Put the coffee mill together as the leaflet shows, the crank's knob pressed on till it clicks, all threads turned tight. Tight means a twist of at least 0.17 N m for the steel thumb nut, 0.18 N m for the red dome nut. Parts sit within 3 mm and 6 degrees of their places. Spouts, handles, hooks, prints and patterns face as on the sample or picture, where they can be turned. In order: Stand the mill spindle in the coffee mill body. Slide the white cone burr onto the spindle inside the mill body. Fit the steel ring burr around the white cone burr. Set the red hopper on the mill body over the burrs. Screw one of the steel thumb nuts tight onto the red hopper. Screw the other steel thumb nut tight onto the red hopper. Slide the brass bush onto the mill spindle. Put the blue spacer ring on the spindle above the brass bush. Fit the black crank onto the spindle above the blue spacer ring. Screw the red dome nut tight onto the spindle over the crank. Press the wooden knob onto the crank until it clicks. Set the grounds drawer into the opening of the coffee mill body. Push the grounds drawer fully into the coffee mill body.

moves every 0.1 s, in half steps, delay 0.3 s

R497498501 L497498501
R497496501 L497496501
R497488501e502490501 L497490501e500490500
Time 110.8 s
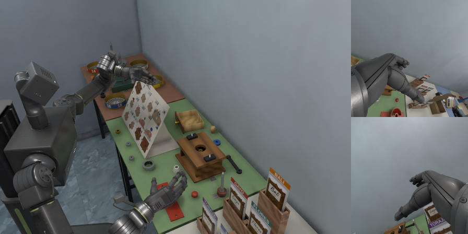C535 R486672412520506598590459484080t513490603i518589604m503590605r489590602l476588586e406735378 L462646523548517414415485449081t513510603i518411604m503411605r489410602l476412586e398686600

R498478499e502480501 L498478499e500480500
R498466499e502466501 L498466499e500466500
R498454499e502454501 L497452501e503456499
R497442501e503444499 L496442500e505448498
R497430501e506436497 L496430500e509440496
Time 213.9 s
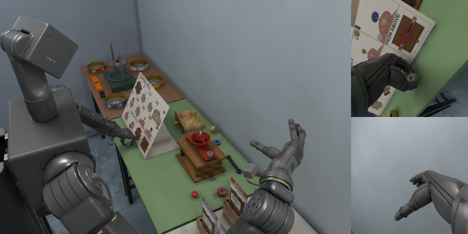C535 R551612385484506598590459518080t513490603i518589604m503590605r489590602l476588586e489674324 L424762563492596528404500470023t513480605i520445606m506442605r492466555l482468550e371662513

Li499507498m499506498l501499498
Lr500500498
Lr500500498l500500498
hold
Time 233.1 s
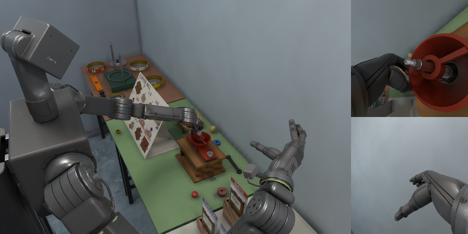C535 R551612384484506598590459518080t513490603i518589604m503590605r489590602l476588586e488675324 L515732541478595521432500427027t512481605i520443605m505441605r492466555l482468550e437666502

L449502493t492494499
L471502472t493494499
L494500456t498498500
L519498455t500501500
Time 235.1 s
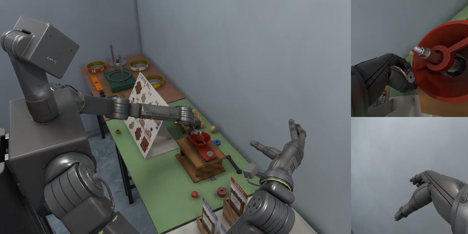C535 R551612385484506598590459518080t513490603i518589604m503590605r489590602l476588586e488674324 L511732543478595521432500427028t512481604i520440605m505440605r492466555l482468550e433667504

Lt500496500i500504500m500499500
L499500498t500496499i499501500m500502499
L497500500500506500500t501486496i499505499m500506498r499500498l500499498e498492504
L496500498500514500500t502477492i498510497m500511496l501500498
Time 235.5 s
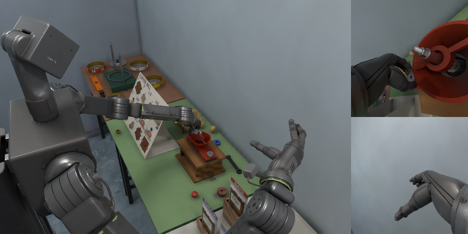C535 R551612385484506598590459518080t513490603i518589604m503590605r489590602l476588586e488674324 L511732543478595521432500427023t513478605i520443605m505442605r492466555l482468550e433667504

L496500498500526500500t503476491i499511496m500512496r500500497
L496500498500536500500t502476491i499512496l501500498
L496500498500542500500m499512496r500500498
L496500498500544500500r500500498l500500498
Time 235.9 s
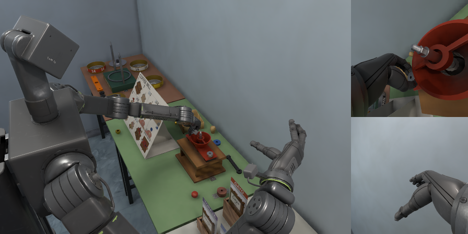C535 R551612384484506598590459518080t513490603i518589604m503590605r489590602l476588586e488674324 L511732543479595522429500429021t513476604i519444605m505443605r491466554l482467548e433666505

L496500498500546500500r500500498l500500498
L497500500499546498500
L497500500499546498500t497477492r500500498l500500498
L497500500499546498500
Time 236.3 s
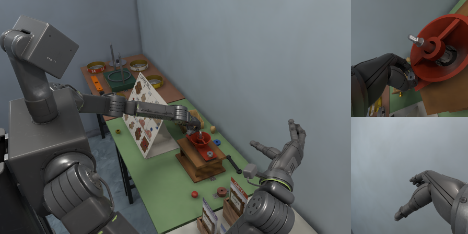C535 R551612385484506598590459518080t513490603i518589604m503590605r489590602l476588586e488674324 L511732543483595526416500446019t516476604i520444605m504443605r492466551l483467546e428666508

L497500500502546499500t494478492r500499498l500499498
L497500500500546500500
L497500500500548500500
L497500500500548500500t492478491r499499499l500499499
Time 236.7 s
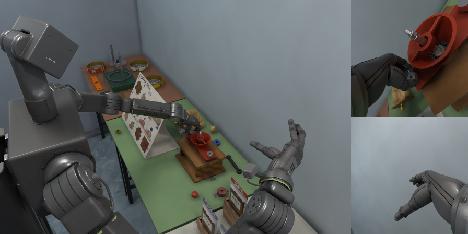C535 R551612385484506598590459518080t513490603i518589604m503590605r489590602l476588586e488674324 L511732543490595529405500468018t518475604i520444605m504444605r492466549l482467544e424664511

L497500500499548498500
L497500500500546497500
L498500501500540497500t489479491m502511495r500499499
L498500501502532499500
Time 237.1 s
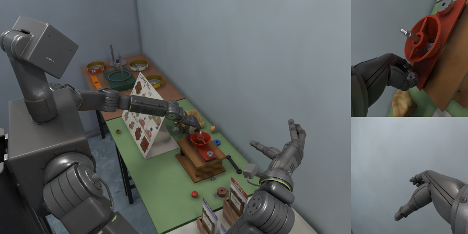C535 R551612385484506598590459518080t513490603i518589604m503590605r489590602l476588586e488674324 L511732543497595530400500492018t519475604i520444605m503444605r492465548l482466543e421662513

L500500497500522500500
Lt488478491m501509496
hold
hold
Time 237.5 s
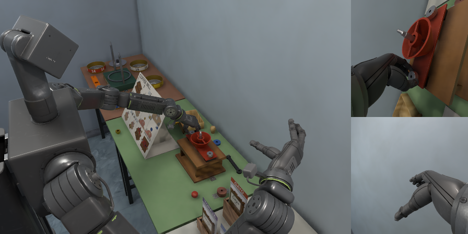C535 R551612385484506598590459518080t513490603i518589604m503590605r489590602l476588586e488674324 L510732544504595530401500511019t518476604i520443605m504445605r491464547l482465542e421660515

hold
hold
Lt494483495i499510498m501507497
Lt496494498i500503499m500502499
Lt500501500i500499500m500499500
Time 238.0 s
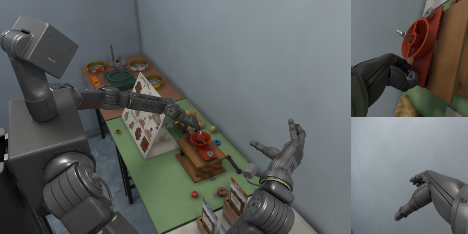C535 R551612385484506598590459518080t513490603i518589604m503590605r489590602l476588586e488674324 L510732544505595530401500515019t518476604i520443605m504445605r492464547l482465542e421660515

L499500496t499501500i500499500m500498500
Lt499502500i500498500m500497500
Lt498502500i500497500m500498500
Lt498505500i500494500m500494500r500501501l500500501
Lt496506500i500496500m501495500r500502503l500501503
Lt496505500m501496500r500501505l500502505
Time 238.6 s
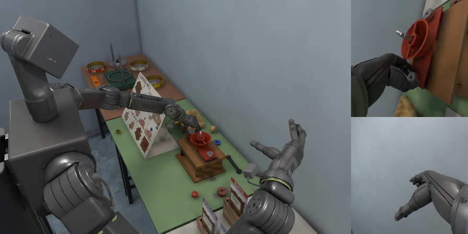C535 R551612385484506598590459518080t513490603i518589604m503590605r489590602l476588586e488674324 L511732544505595530401500515024t518479604i520441605m504443605r492464547l482465542e421660515

Ll500501504
Lt498501500r500500502l500500502
Lr500500502l501500501
Ll501500501
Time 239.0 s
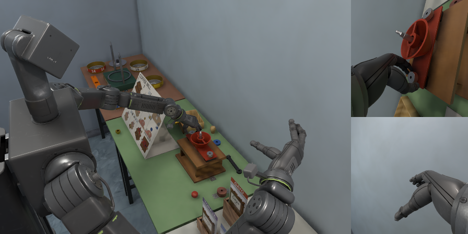C535 R551612385484506598590459518080t513490603i518589604m503590605r489590602l476588586e488674324 L511733544505595530401500515035t515484604i520437605m505437605r492466551l482467546e421660515

Lr500500502
Lr500500502l500500501
Ll500500501
Ll500500501
Lr500500501l500500501
hold
hold
L497498497
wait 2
L499498498
hold
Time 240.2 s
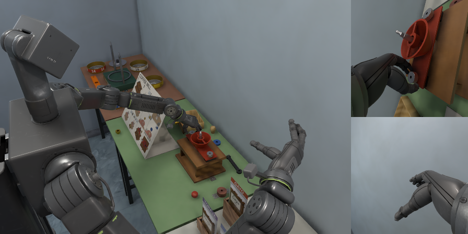C535 R551612385484506598590459518080t513490603i518589604m503590605r489590602l476588586e488674324 L511733544505595530401500515035t513485604i520437605m505437605r492466555l482467549e421660515

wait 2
L499498496m500499500e504494502
L501498492
L499504493
L498510494
hold
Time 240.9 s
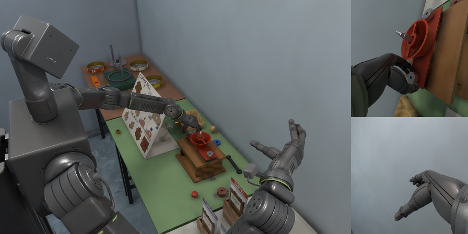C535 R551612385484506598590459518080t513490603i518589604m503590605r489590602l476588586e488674324 L511733543505595530401500515036t513485604i520437605m505437605r492466555l482467549e421660515

Li500499500
L497504497
L496504498
L496504501
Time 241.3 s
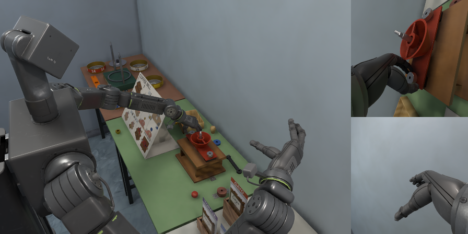C535 R551612385484506598590459518080t513490603i518589604m503590605r489590602l476588586e489675324 L511733543505595530401501515036t513485604i520437605m505436605r492466555l482467549e422660515

L494504502i501498501
hold
L494502502
L494498502i501498500
